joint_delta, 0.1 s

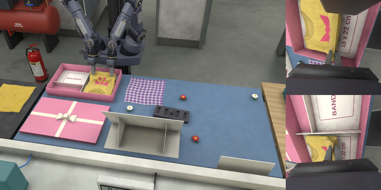R joints -31 32 0 124 -57 31 -11, 389 -57 77, 29 0 -96, -96 0 -29, 7. L joints -36 30 -10 126 -51 26 -19, 389 78 78, 29 0 -96, -96 1 -29, 7. Torso joints 486. Base. Camera 1747 517 1213, -72 -12 -69, -16 99 0

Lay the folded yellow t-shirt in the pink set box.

R492514489518483476529499 L489517490515487483524499
